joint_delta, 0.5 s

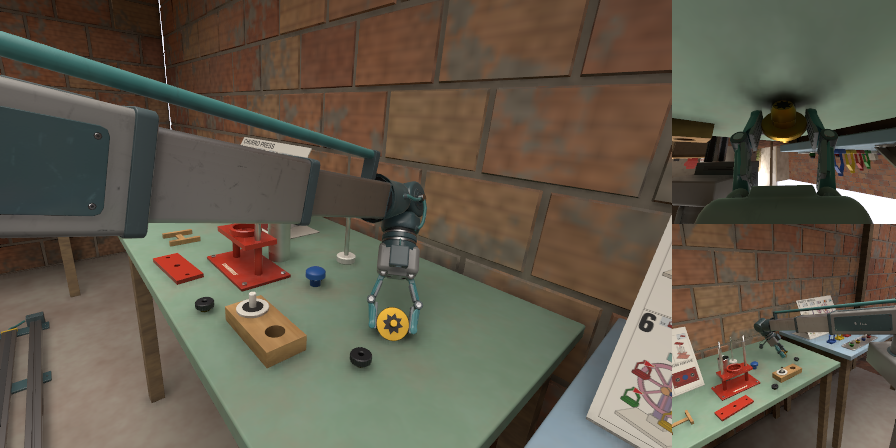R joints 42 78 166 166 -20 -109 -33, 491 -496 24, -59 10 -80, -18 -98 0, 54. Torso joints 639. Base. Camera 1 -374 353, 95 -3 -30, -2 -100 5

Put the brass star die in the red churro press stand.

R500499500500500500500523 B500500500
